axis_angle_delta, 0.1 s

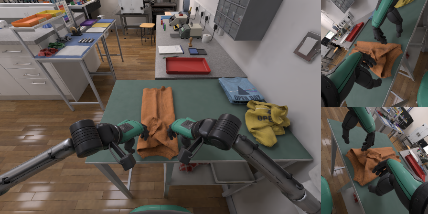R 338 -64 958, 2 2 -100, 79 61 3, 40, tips 15 20 124, 21 74 125, 4 75 125, -13 74 122, -28 77 109. L 331 80 958, 5 -4 -100, -81 58 -6, 47, tips 15 -16 124, 21 -78 125, 4 -79 125, -12 -78 122, -27 -81 110. Base. Head 0 44. Camera 100 0 1395, 69 0 -72, 0 -100 0

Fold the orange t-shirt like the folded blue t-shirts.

right position: -1.2 0.4 -1.2; rotation: 0.31 0.61 0.73 0.1; gripper: 4.0; thumb: 0.0 0.1 0.0; index: 0.0 0.0 0.0; middle: 0.0 0.0 0.0; ring: 0.0 0.0 0.0; little: 0.0 0.0 0.0
left position: -0.5 0.0 -0.9; rotation: 0.64 0.69 0.35 1.2; gripper: 4.3; thumb: 0.0 -0.3 0.0; index: 0.0 0.4 0.0; middle: 0.0 0.4 0.0; ring: 0.0 0.3 0.0; little: 0.0 -0.2 -0.1
base: 0.0 0.0 0.0
